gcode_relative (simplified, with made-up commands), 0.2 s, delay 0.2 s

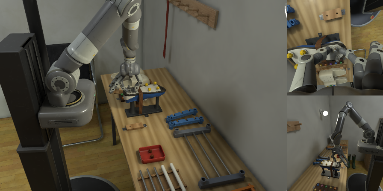R 343 315 195, 0 0 -100, -100 4 0, 26, tips 0 -26 176, 30 111 168, 0 24 178, -30 116 165. Base. Camera 305 -910 937, 8 84 -54, 100 -8 2

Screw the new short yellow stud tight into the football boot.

G91 G1 X0.6 Y-0.2 Z11.8 A0.0 B0.0 C0.0 S28.1
M100 (index) 0.0 1.6 -1.1
M100 (ring) 0.0 0.7 -1.2
